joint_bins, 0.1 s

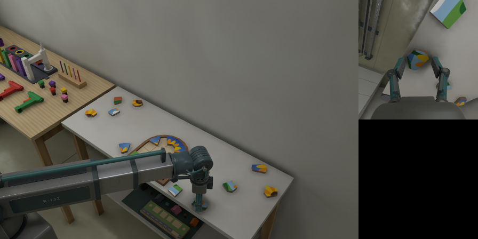R joints 34 85 97 97 0 -85 22, 591 -363 26, 0 0 -100, 83 56 0, 64. Torso joints 603. Base. Camera -45 -809 1116, 57 48 -66, 63 -78 -2

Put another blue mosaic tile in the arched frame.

128 128 128 128 128 128 128 169 128 128 128 128
